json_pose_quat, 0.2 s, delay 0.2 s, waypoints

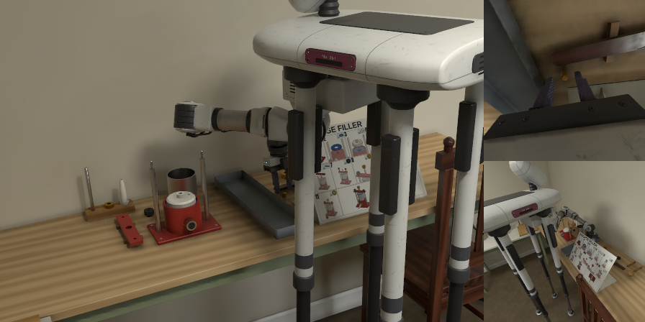R 516 -171 33, -17 4 -99, -20 -98 0, 40. Base. Camera -789 1124 894, 70 -60 -38, -66 -75 -5
{"arm": {"position": [0.516, -0.171, 0.033], "rotation": [0.010, -0.991, 0.102, 0.085], "gripper": 0.040}, "base": [0.000, 0.000, 0.000]}

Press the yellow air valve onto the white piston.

{"arm": {"position": [0.514, -0.170, 0.023], "rotation": [0.007, -0.991, 0.098, 0.087]}}
